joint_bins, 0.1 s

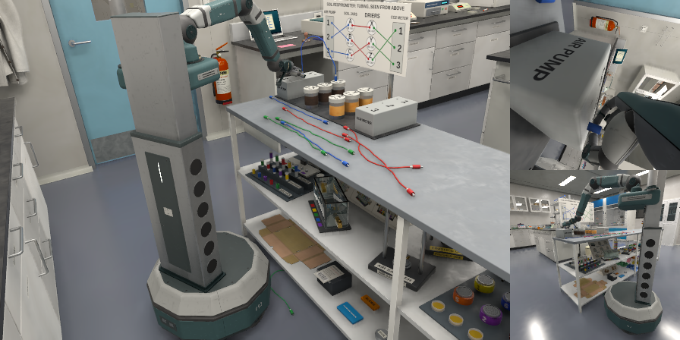R joints 4 74 76 -41 -69, 812 -73 909, 64 -60 -47, 71 70 7, 8, tips 16 30 105, 19 63 107, 7 44 64. Torso joints 762. Base. Camera -1040 -1137 1437, 71 55 -44, 58 -81 -8

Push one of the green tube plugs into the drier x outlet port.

127 124 134 125 128 25 128 128 128 128 128 128 128 128 129 128 128 128 128
